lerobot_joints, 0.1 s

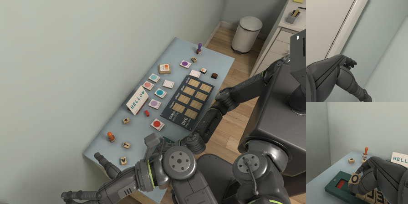R joints 29 0 -83 95 -17 -65 101, 371 226 911, 12 57 -81, 99 3 17, 16, tips 13 19 104, 12 58 105, 5 38 53, -8 35 48, -18 35 43. L joints 44 119 -22 143 -144 81 -16, 406 456 1394, 96 16 -23, 11 -97 -20, 81, tips 13 10 103, 18 -89 104, 3 -89 105, -11 -90 102, -24 -88 86. Torso joints 820. Base. Camera 218 455 1828, 31 -44 -84, -84 -54 -3
{"right_j1.pos": 29.3, "right_j2.pos": -0.4, "right_j3.pos": -82.9, "right_j4.pos": 95.2, "right_j5.pos": -17.5, "right_j6.pos": -64.5, "right_j7.pos": 101.4, "right_grip.pos": 20, "right_thumb_x.pos": 12.6, "right_thumb_y.pos": 18.6, "right_thumb_z.pos": 104.4, "right_index_x.pos": 12.2, "right_index_y.pos": 57.5, "right_index_z.pos": 104.9, "right_middle_x.pos": 5.5, "right_middle_y.pos": 37.5, "right_middle_z.pos": 52.8, "right_ring_x.pos": -8.3, "right_ring_y.pos": 35.4, "right_ring_z.pos": 47.6, "right_little_x.pos": -18.3, "right_little_y.pos": 34.8, "right_little_z.pos": 43.1, "left_j1.pos": 43.9, "left_j2.pos": 119.1, "left_j3.pos": -22.2, "left_j4.pos": 142.7, "left_j5.pos": -144.4, "left_j6.pos": 81.1, "left_j7.pos": -16.3, "left_grip.pos": 100, "left_thumb_x.pos": 12.6, "left_thumb_y.pos": 10.3, "left_thumb_z.pos": 103.3, "left_index_x.pos": 17.8, "left_index_y.pos": -89.0, "left_index_z.pos": 104.3, "left_middle_x.pos": 3.3, "left_middle_y.pos": -89.5, "left_middle_z.pos": 105.3, "left_ring_x.pos": -10.6, "left_ring_y.pos": -90.1, "left_ring_z.pos": 102.1, "left_little_x.pos": -23.6, "left_little_y.pos": -87.9, "left_little_z.pos": 85.7, "t1.pos": 820.3, "forward.pos": 0.0, "left.pos": 0.0, "turn_left.pos": 0.0}

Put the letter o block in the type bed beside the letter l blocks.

{"right_j1.pos": 29.0, "right_j2.pos": -0.6, "right_j3.pos": -83.1, "right_j4.pos": 94.8, "right_j5.pos": -18.3, "right_j6.pos": -64.4, "right_j7.pos": 101.7, "right_grip.pos": 2, "right_thumb_x.pos": 14.5, "right_thumb_y.pos": 38.3, "right_thumb_z.pos": 99.2, "right_index_x.pos": 14.9, "right_index_y.pos": 39.5, "right_index_z.pos": 99.1, "right_middle_x.pos": 5.5, "right_middle_y.pos": 37.7, "right_middle_z.pos": 52.6, "right_ring_x.pos": -8.4, "right_ring_y.pos": 34.9, "right_ring_z.pos": 48.0, "right_little_x.pos": -18.0, "right_little_y.pos": 35.0, "right_little_z.pos": 42.8, "left_j1.pos": 44.1, "left_j2.pos": 119.2, "left_j3.pos": -22.4, "left_j4.pos": 142.8, "left_j5.pos": -144.4, "left_j6.pos": 80.9, "left_j7.pos": -16.3, "left_grip.pos": 100, "left_thumb_x.pos": 12.6, "left_thumb_y.pos": 10.3, "left_thumb_z.pos": 103.3, "left_index_x.pos": 17.8, "left_index_y.pos": -89.0, "left_index_z.pos": 104.3, "left_middle_x.pos": 3.3, "left_middle_y.pos": -89.5, "left_middle_z.pos": 105.3, "left_ring_x.pos": -10.6, "left_ring_y.pos": -90.1, "left_ring_z.pos": 102.1, "left_little_x.pos": -23.6, "left_little_y.pos": -87.9, "left_little_z.pos": 85.7, "t1.pos": 820.3, "forward.pos": 0.0, "left.pos": 0.1, "turn_left.pos": 0.0}
